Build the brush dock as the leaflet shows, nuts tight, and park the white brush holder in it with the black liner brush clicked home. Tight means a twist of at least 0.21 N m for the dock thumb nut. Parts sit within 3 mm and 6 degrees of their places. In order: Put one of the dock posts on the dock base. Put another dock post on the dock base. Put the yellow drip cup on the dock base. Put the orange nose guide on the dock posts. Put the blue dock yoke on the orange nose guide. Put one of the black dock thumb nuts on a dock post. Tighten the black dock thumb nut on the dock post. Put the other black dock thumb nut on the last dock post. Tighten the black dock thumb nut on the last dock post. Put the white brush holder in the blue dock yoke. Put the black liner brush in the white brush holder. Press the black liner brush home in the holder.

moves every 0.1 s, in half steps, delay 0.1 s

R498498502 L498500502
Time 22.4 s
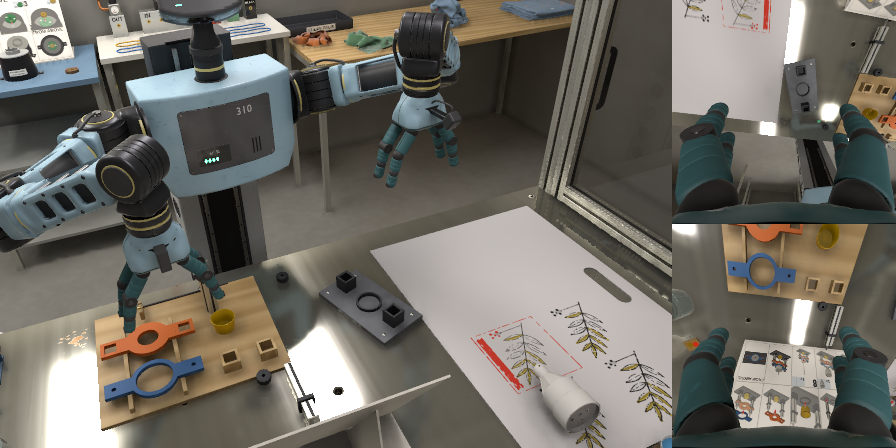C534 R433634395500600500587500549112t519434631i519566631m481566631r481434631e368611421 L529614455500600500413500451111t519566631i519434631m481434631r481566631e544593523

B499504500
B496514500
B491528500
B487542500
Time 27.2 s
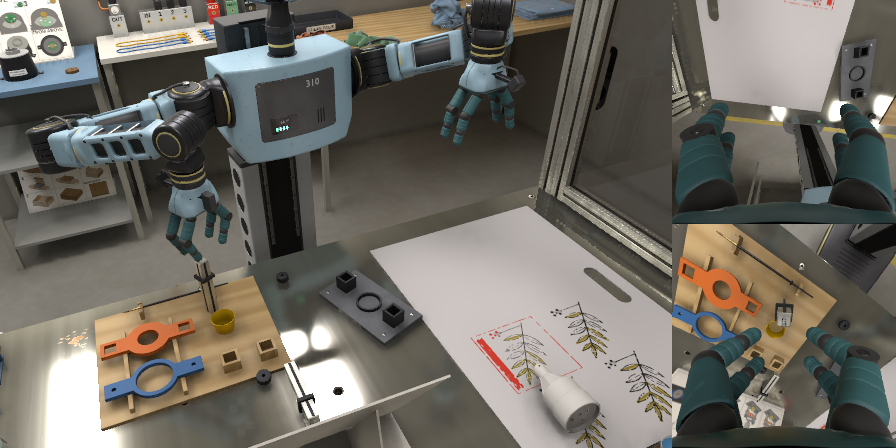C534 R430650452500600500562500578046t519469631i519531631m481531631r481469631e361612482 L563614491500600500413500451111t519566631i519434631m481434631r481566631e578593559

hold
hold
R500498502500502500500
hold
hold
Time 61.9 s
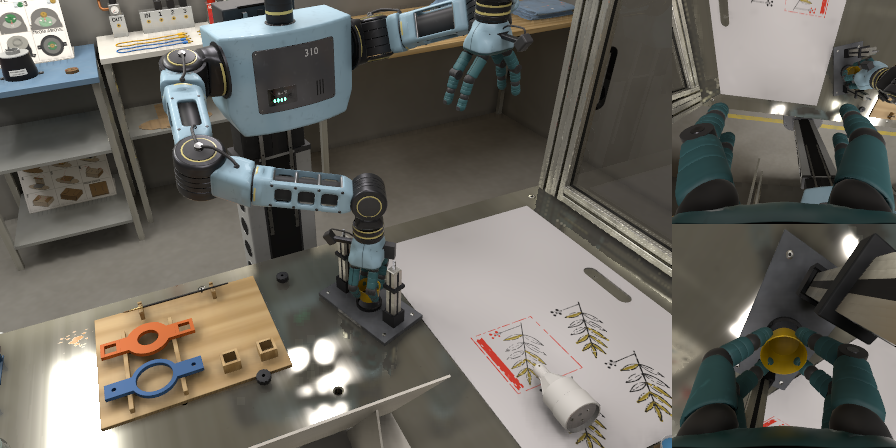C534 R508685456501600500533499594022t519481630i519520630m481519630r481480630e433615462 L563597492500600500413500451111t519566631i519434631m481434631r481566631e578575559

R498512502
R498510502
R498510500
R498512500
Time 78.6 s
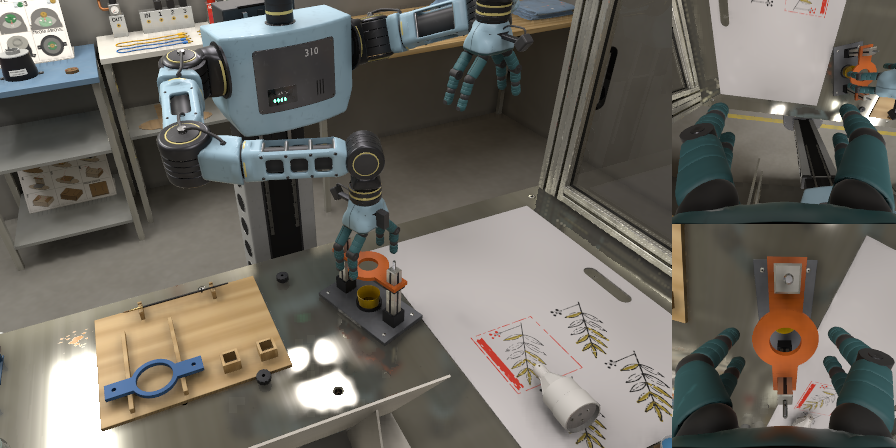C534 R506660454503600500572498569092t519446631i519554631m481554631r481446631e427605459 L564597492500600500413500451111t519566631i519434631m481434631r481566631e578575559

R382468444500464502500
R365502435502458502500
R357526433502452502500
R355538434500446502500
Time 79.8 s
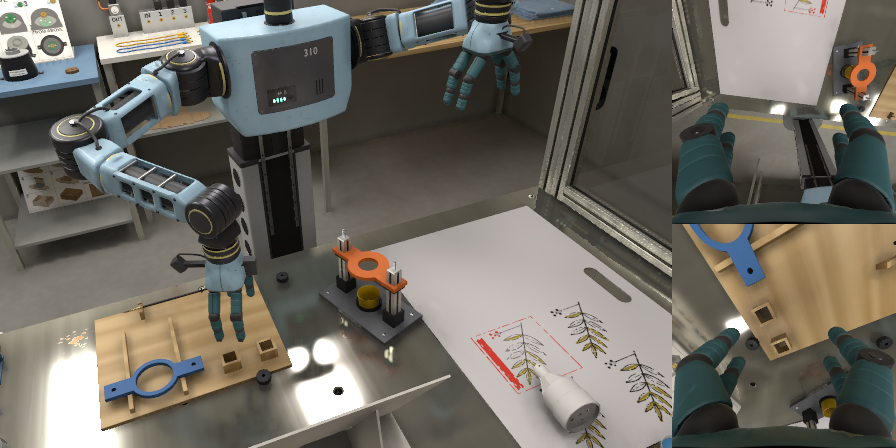C534 R444670424501600501498499600092t519446631i519554631m481554631r481446631e382604465 L563597491500600500413500451111t519566631i519434631m481434631r481566631e578575559

R363540437498450502500
R372538442498458502500
R386532449498466500500
R405528458498474500500
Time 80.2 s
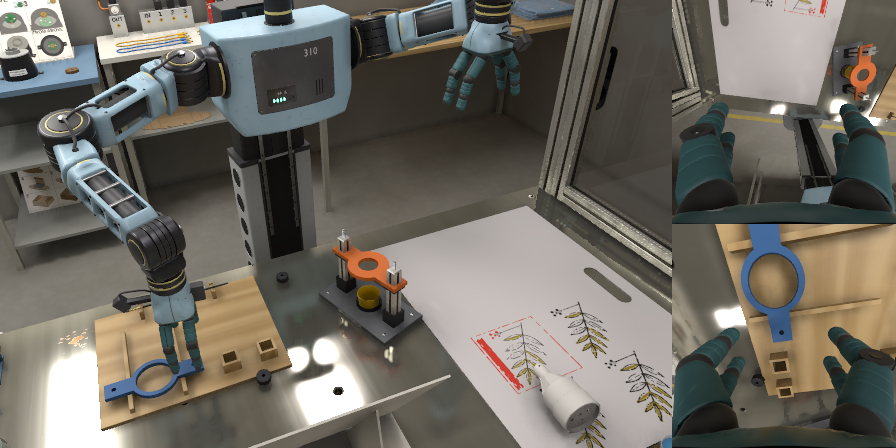C534 R420678413500600501470499595092t519446631i519554631m481554631r481446631e374604470 L563597491500600500413500451111t519566631i519434631m481434631r481566631e578575559

R424522467498482500500
R448516477498488500500
R471508488
hold
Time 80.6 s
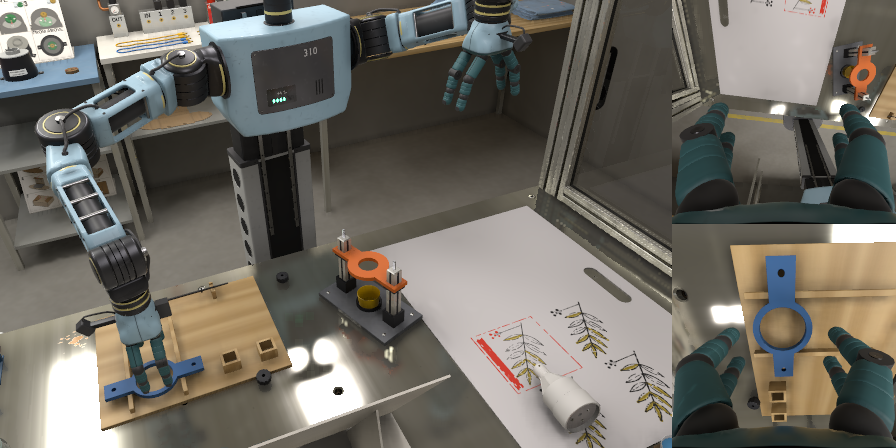C534 R410681408500600501462499592092t519446631i519554631m481554631r481446631e373605471 L563597491500600500413500451111t519566631i519434631m481434631r481566631e578575559

R496498500
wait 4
R502498502
R504498504
hold
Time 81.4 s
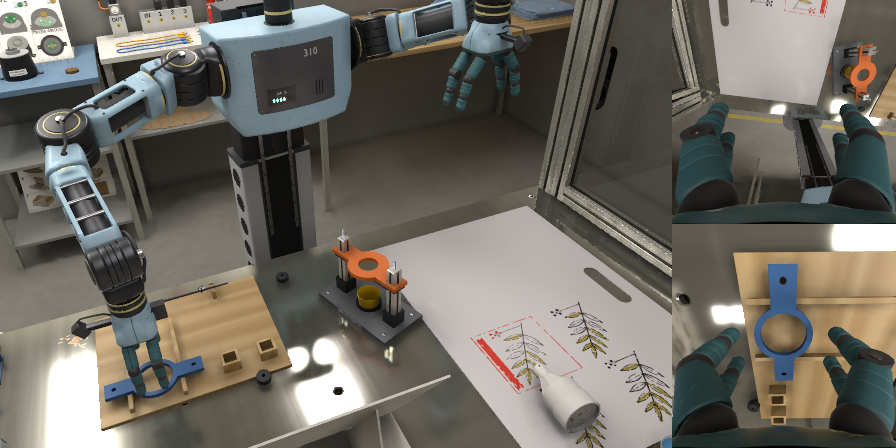C534 R410681408500600500461500592092t519446631i519554631m481554631r481446631e373605471 L563597491500600500413500451111t519566631i519434631m481434631r481566631e578575559

hold
hold
hold
R500514502
R500532502
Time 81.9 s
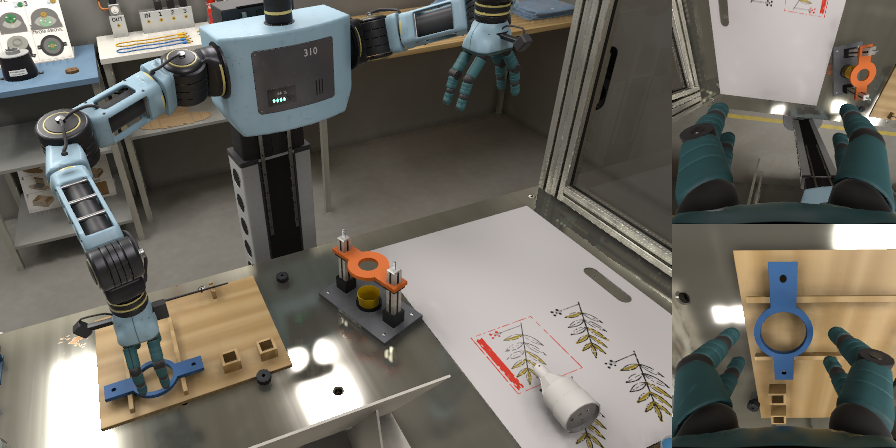C534 R410681408500600500461500592092t519446631i519554631m481554631r481446631e373605471 L563597491500600500413500451111t519566631i519434631m481434631r481566631e578575559

R500544502
R500546502
R500538502
R500530504
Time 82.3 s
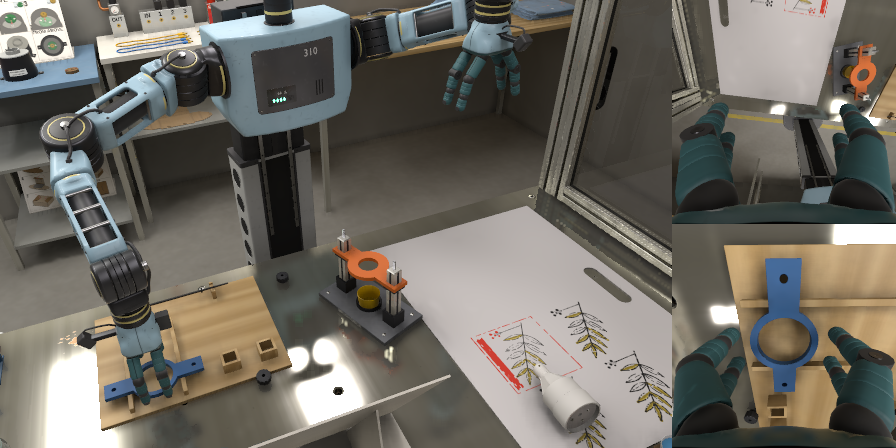C534 R410689408500600501461499592092t519446631i519554631m481554631r481446631e375607470 L563597491500600500413500451111t519566631i519434631m481434631r481566631e578575559

R500518502
hold
hold
R500498502
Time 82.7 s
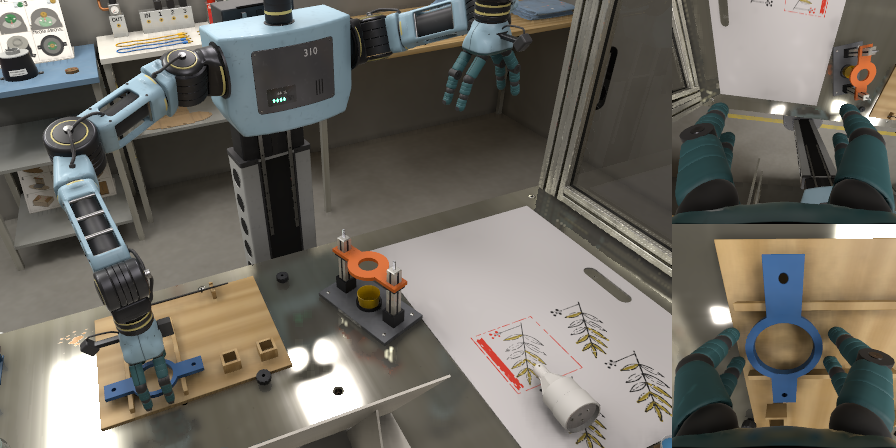C534 R410691408500600501461500592092t519446631i519554631m481554631r481446631e375608470 L563597491500600500413500451111t519566631i519434631m481434631r481566631e578575559

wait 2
Rt500513500i500488500m500488500r500511500
hold
Rt500513500i500488500m500489500r500511500
Rt500506500i500495500m500496500r500509500
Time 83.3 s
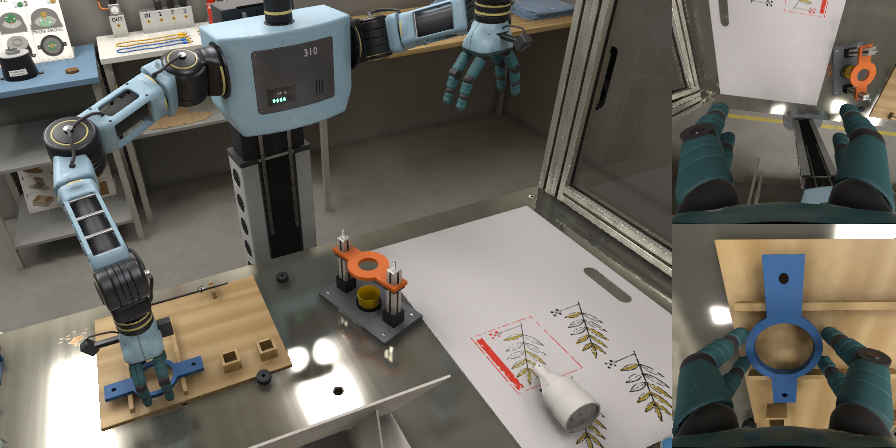C534 R410691408500600500461500592071t519457631i519545631m481545631r481455631e375608470 L563597491500600500413500451111t519566631i519434631m481434631r481566631e578575559

Rt500500501i500501500m500501500r500504500
Rt500502500i500498500m500498500r500501500
Rt500515499i500476498m500476498r500520498
Rt500530494i500455489m500455489r500541490
Rt500538489i500444479m500444479r500554479
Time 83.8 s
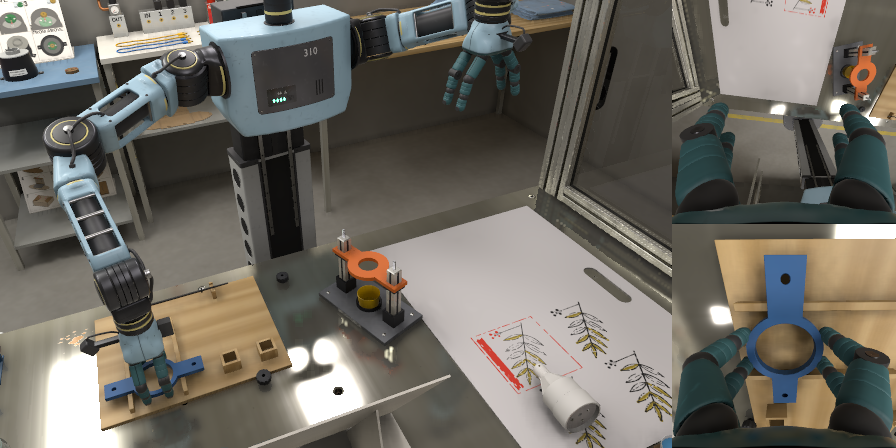C534 R410691408500600500461500592068t519459631i519543631m481543631r481459631e375608470 L563597491500600500413500451111t519566631i519434631m481434631r481566631e578575559

Ri500447480m500447480r500552480
R502488504498502502500t499533491i500450483m500451483r500548483
R506468506498504502500t499529494i500455487m500456487r500542487
R523450514500508500500t499525495i500459490m500460490r500537490
R548436527500514500500t499523496i500463492m500463492r500534492
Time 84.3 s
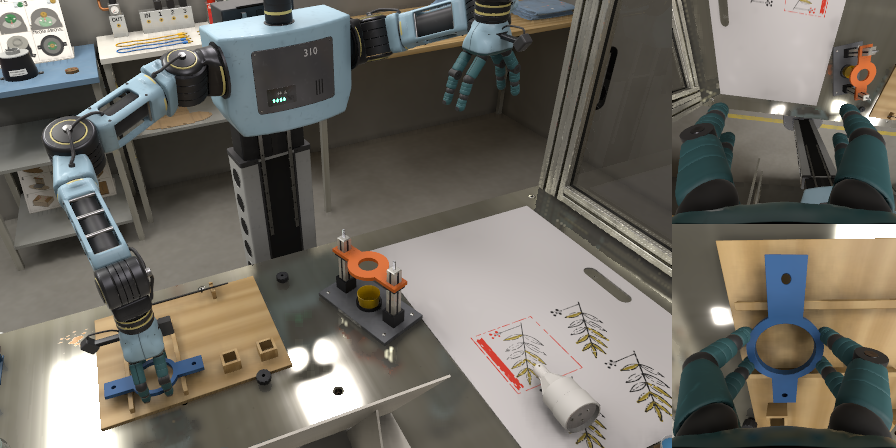C534 R411689408499600500463500593066t520461630i519543631m481543631r481460631e374607471 L563597491500600500413500451111t519566631i519434631m481434631r481566631e578575559

R577434539500522500500t499522497i500465493m500465493r500532493
R600436551500532500500t499521497i500466493m500466493r500531493
R616440558500538500500m500467494e521486483
R624444562502544500500i500465493m500466493r500532493
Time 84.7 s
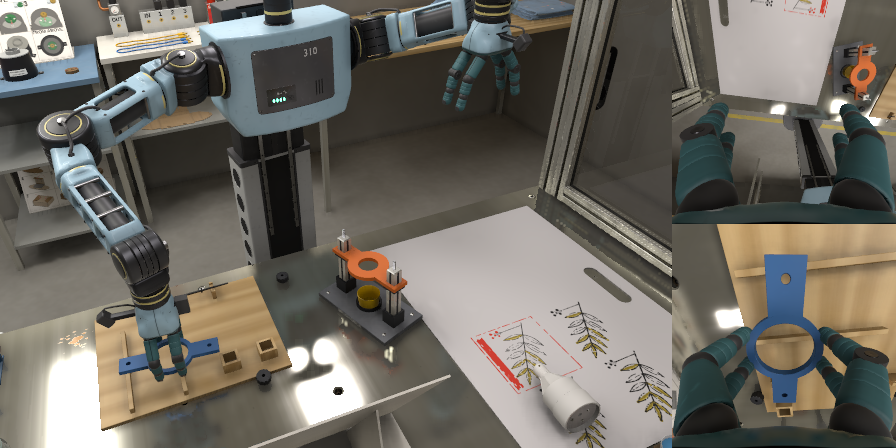C534 R422679414500600499475500597066t520460631i519543631m481543631r481459631e374604470 L563597491500600500413500451111t519566631i519434631m481434631r481566631e578575559

R629448564502548500500t499523497m500465493r500533493
R629450566502550500500
R631452565502552500500
R631450565500554498500t499523496i501463492m501464492r501534492
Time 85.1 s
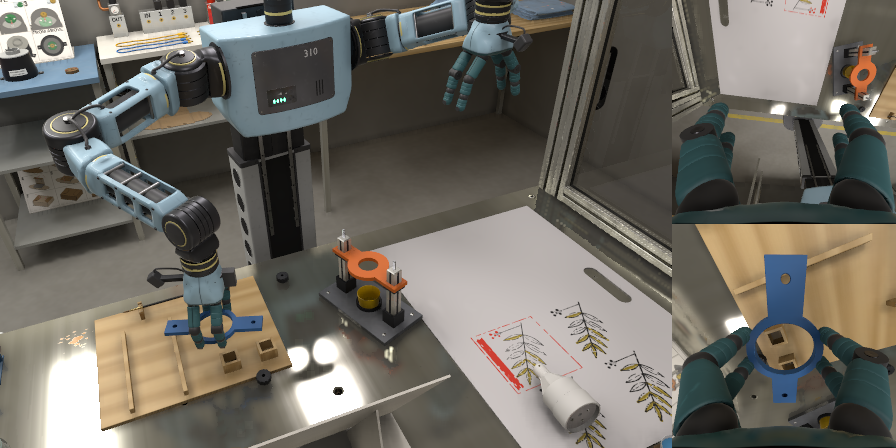C534 R440672422499600500497500600066t520460631i519543631m481543631r481459631e379604467 L563597491500600500413500451111t519566631i519434631m481434631r481566631e578575559

R629450566500556498500
R629450566500556498500
R629450566502556498500
R629452566502554498500
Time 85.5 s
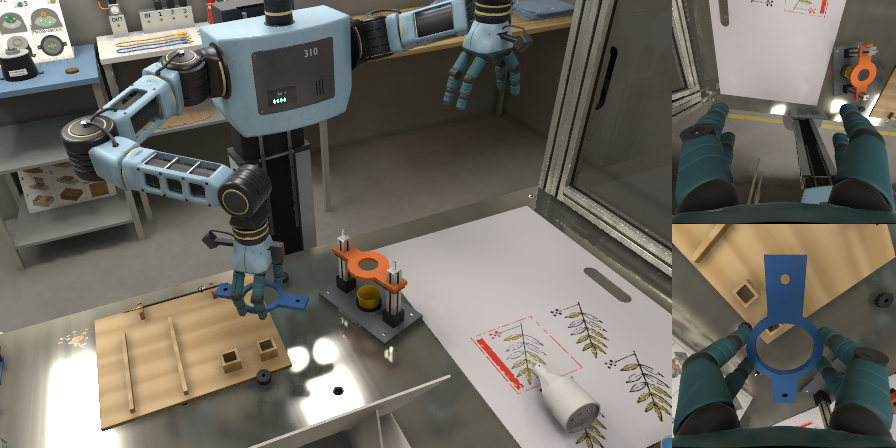C534 R461664432500600500527500596066t519460631i519542631m481543631r481459631e390604462 L563597491500600500413500451111t519566631i519434631m481434631r481566631e578575559

R627452566502552498500
R627450566500550498500e611488483
R625452564500546498500e615480488
R620456562500542498500e614484496
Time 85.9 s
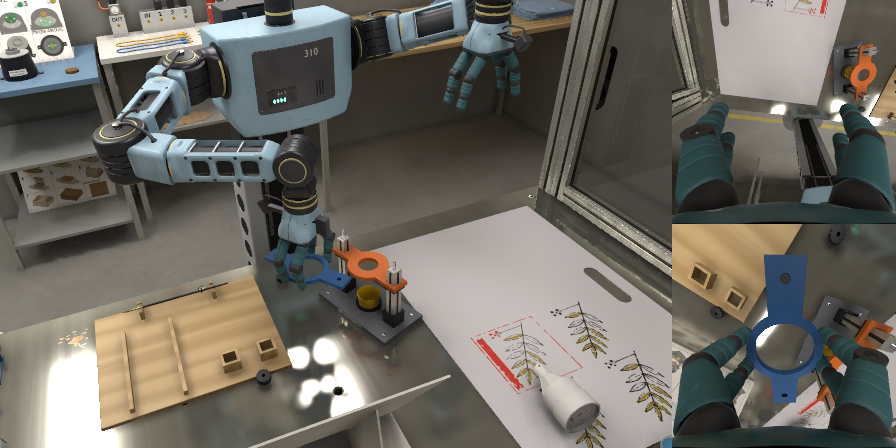C534 R481656442500600500554500584066t519460631i519542631m481543631r481459631e406603457 L563597491500600500413500451111t519566631i519434631m481434631r481566631e578575559

R612466559500536498500e606484503
R600476551500528498500e599492509
R581492543500520498500
R558508532500514498500
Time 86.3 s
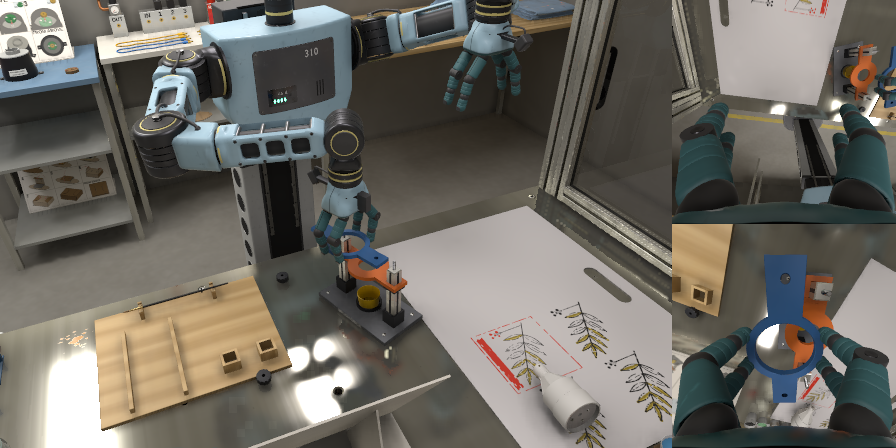C534 R502650452500600500572500570066t519460631i519542631m481543631r481459631e427600458 L563597492500600500413500451111t519566631i519434631m481434631r481566631e578575559

R536518522
hold
hold
hold
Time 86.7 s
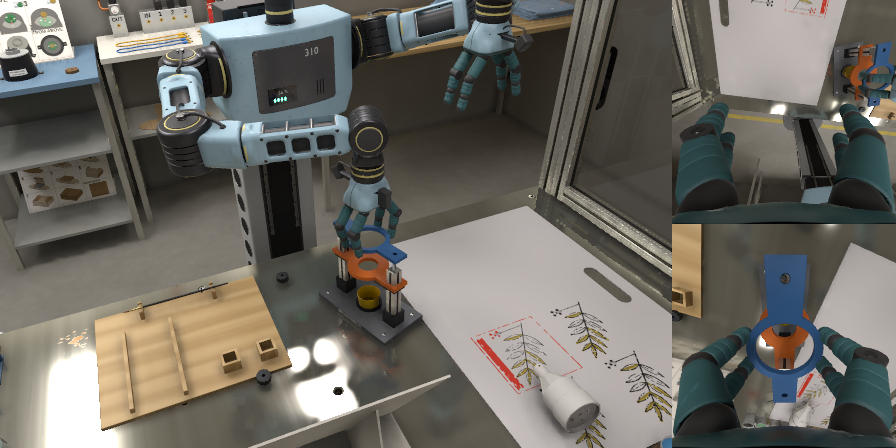C534 R508652455501600500575499566066t519460631i519542631m481543631r481459631e431601459 L563597492500600500413500451111t519566631i519434631m481434631r481566631e578575559

hold
Ri501464492m501464492r501534492
hold
R496500500
Ri501464492m501464492r501534492
Ri501464492m501464492r501534492
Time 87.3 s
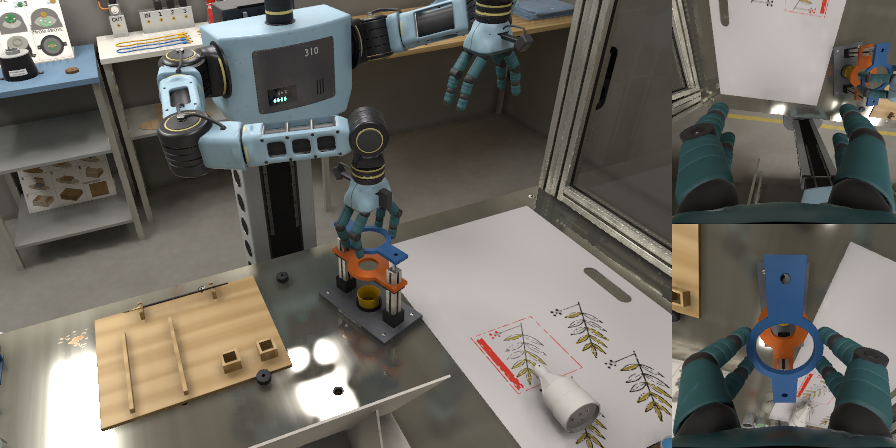C534 R508653455501600500575499566066t519460631i519542631m481543631r481459631e431601459 L563597492500600500413500451111t519566631i519434631m481434631r481566631e578575559

Ri501464492m501464492r501534492
Ri501464492m501464492r501534492
Ri501464492m501464492r501534492
Ri501464492m501464492r501534492
Ri501464492m501464492r501534492
R496500500i501464492m501464492r501534492
R494504500500500498500i501464492m501464492r501534492
R494506500i502464492m502464492r502534492
R494508500i502464492m502464492r502534492
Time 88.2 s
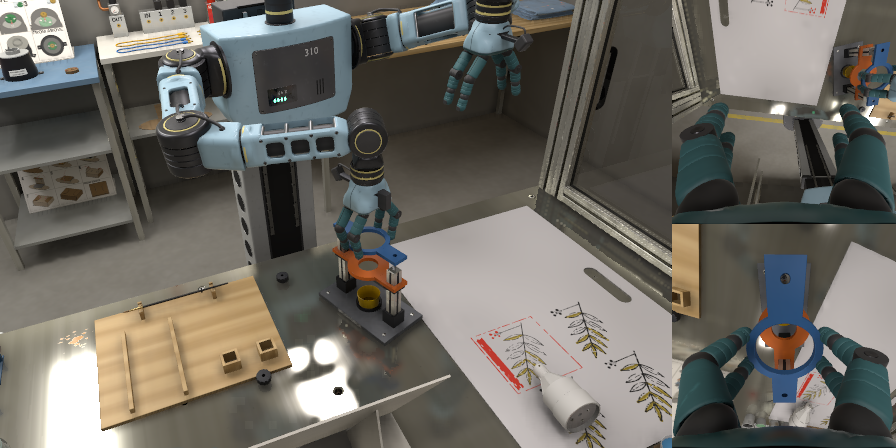C534 R508653455501600500575499566066t519460631i519542631m481543631r481459631e431602459 L563597492500600500413500451111t519566631i519434631m481434631r481566631e578575559

R496508500i502464492m502464492r502534492
R498508502i502464492m502464492r502534492
R498508502i502464492m502464492r502534492
R498510502i502464492m502464492r502534492
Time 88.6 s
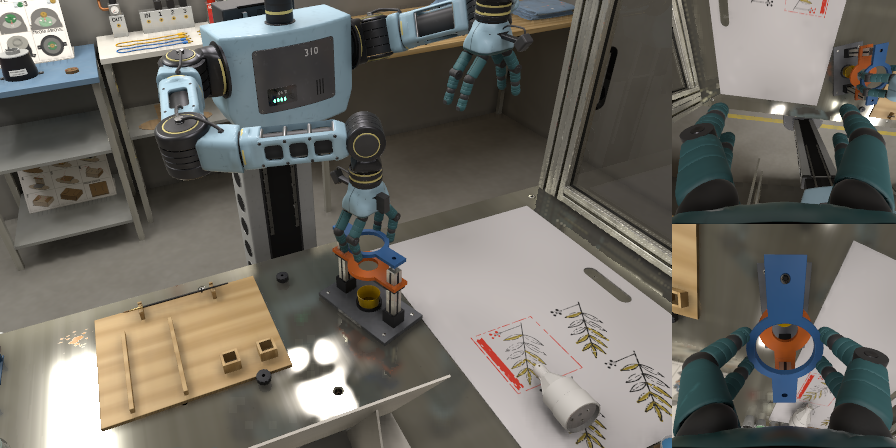C534 R508655455502600500575498566066t519460631i519542631m481543631r481459631e430602459 L563597492500600500413500451111t519566631i519434631m481434631r481566631e578575559

Ri502464492m502464492r502534492
Ri502464492m502464492r502534492
Ri502464492m502464492r502534492
Ri502464492m502464492r502534492
Ri502464492m502464492r502534492
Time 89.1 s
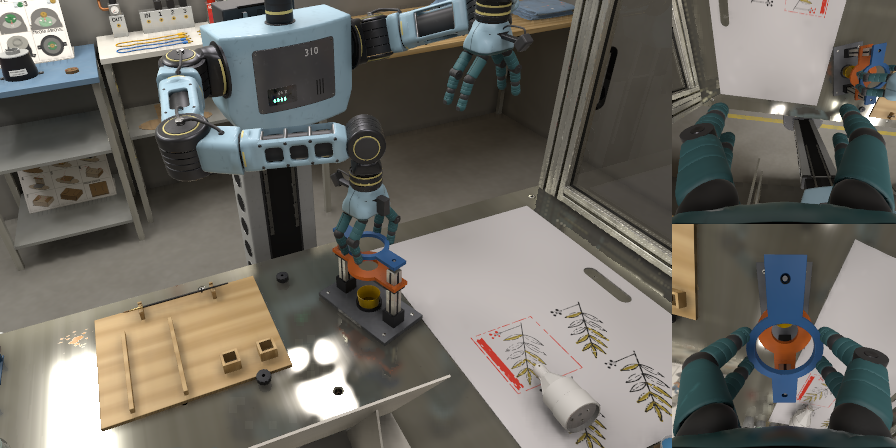C534 R508656455502600500575498566066t519460631i519542631m481543631r481459631e430603459 L563597492500600500413500451111t519566631i519434631m481434631r481566631e578575559

Ri502464492m502464492r502534492
R498504502i502464492m502464492r502534492
R498512502i502464492m502464492r502534492
R498520502i502464492m502464492r502534492
R498520502i502464492m502464492r502534492
R498516502i502464492m502464492r502534492
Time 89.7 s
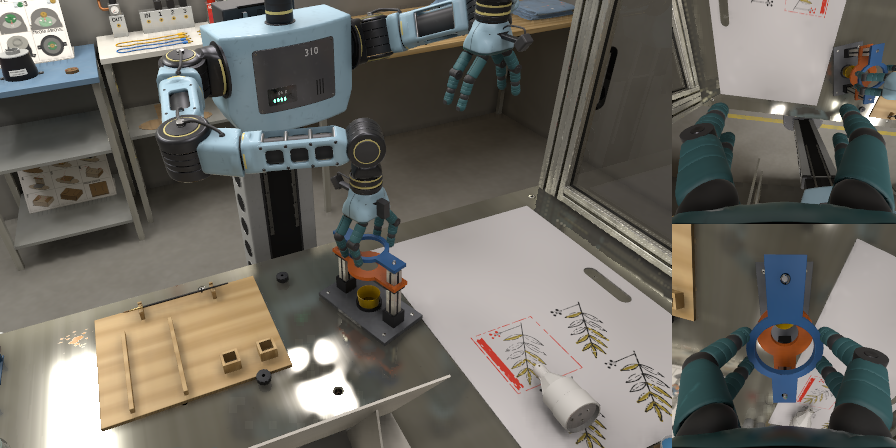C534 R508658455502600500575498566066t519460631i519542631m481543631r481459631e430604459 L563597492500600500413500451111t519566631i519434631m481434631r481566631e578575559

Ri502464492m502464492r502534492
Ri502464492m502464492r502534492
Ri502464492m502464492r502534492
Ri502464492m502464492r502534492
Ri502464492m502465492r502534492
Rt499518498i502472496m502473496r502526496
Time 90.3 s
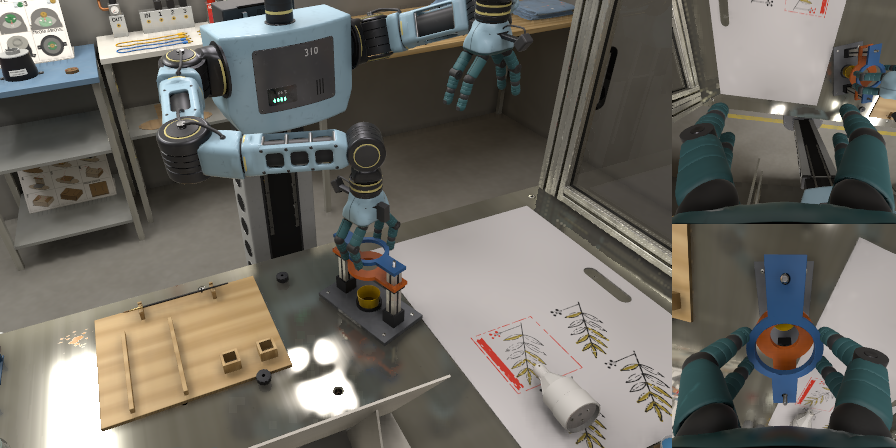C534 R508659455502600500575498566066t519460631i519543631m481543631r481459631e430605459 L563597492500600500413500451111t519566631i519434631m481434631r481566631e578575559

Rt500506500i501490500m501491500r501509500
Rt500499500i500501500m500501500r500499500
Rt500497500i500503500m500503500r500497500
Rt500495500i500505500m500504500r500495500
Rt500490500i500508500m500508500r500491500
Rt499492500
Rt499496500i500502500m500503500r500496500
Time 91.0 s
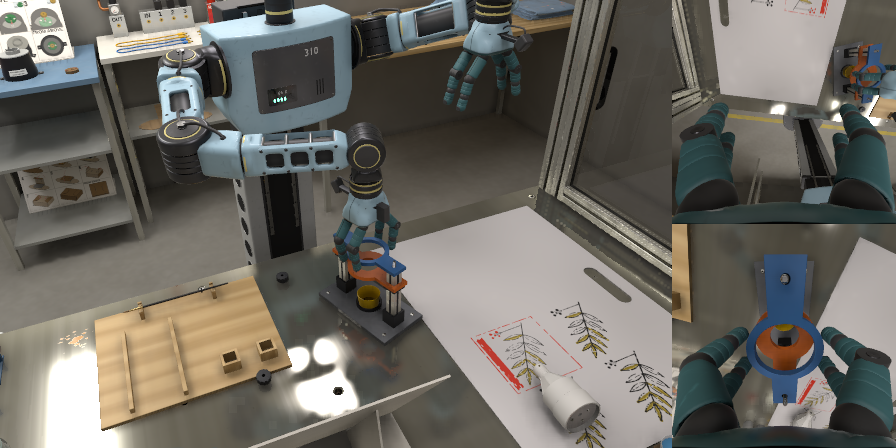C534 R508660455502600500575498566082t519452631i519550631m481549631r481452632e430605459 L563597492500600500413500451111t519566631i519434631m481434631r481566631e578575559

R498494502500498500500
R492472505500494500500
R481452511500486500500m500499500
R450448529500468500500
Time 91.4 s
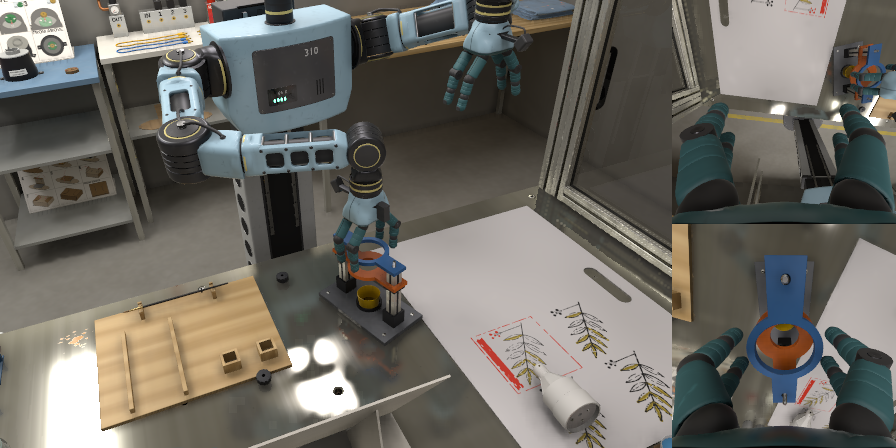C534 R507658456502600500574498567085t519450631i519551631m481551631r481450631e429603459 L563597492500600500413500451111t519566631i519434631m481434631r481566631e578575559

R419460550500450500500
R398480561500432500500
R390494565502420502500
R392506565502414504500
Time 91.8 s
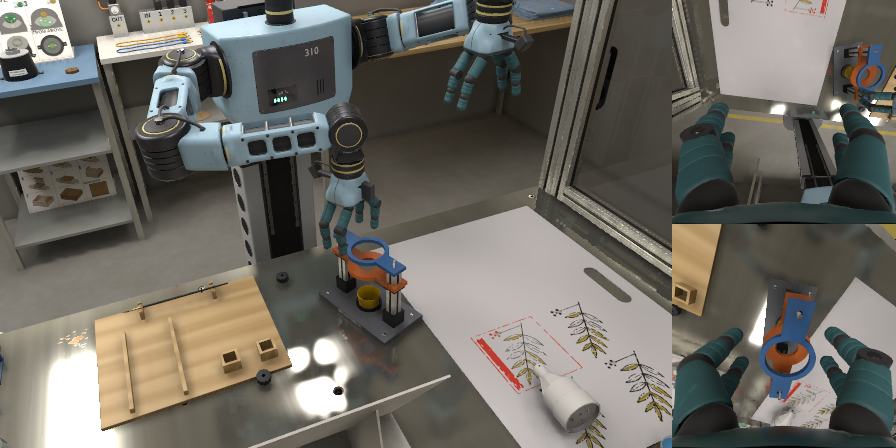C534 R496652463503600500553499585085t519450631i519550631m481551631r481450631e416602457 L563597492500600500413500451111t519566631i519434631m481434631r481566631e578575559

R398514563502412504500
R404522561500412504500
R408532558500412502500
R411548554500412502500
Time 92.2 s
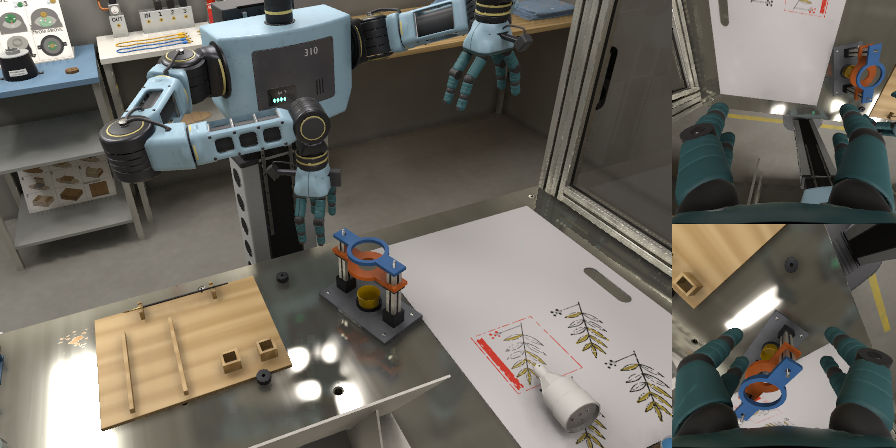C534 R482653471502600501514499599085t519450631i519550631m481551631r481450631e406603458 L563597492500600500413500451111t519566631i519434631m481434631r481566631e578575559

R419568552500414502500
R435586542500418502500
R452598533500424502500
R469600522500436502500e485530511
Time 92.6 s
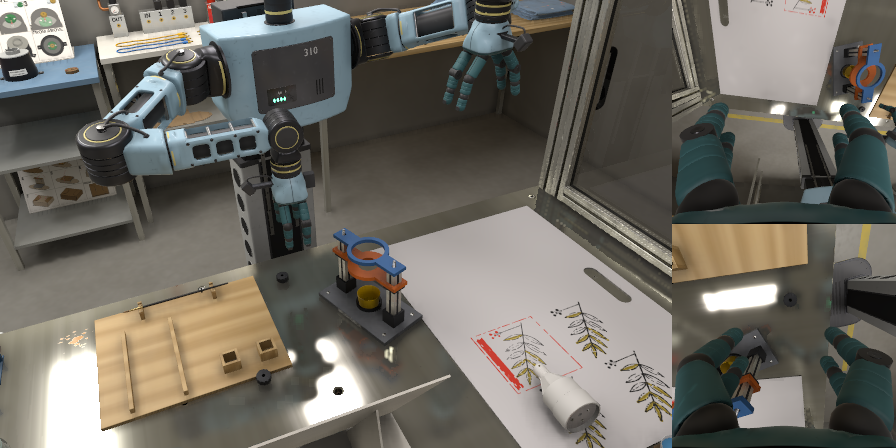C534 R468665480501600500462500592085t519450631i519550631m481551631r481450631e393607461 L563597492500600500413500451111t519566631i519434631m481434631r481566631e578575559

R481596513500450502500e494526506
R490582507500470500500
R494566504500484500500
R496542502
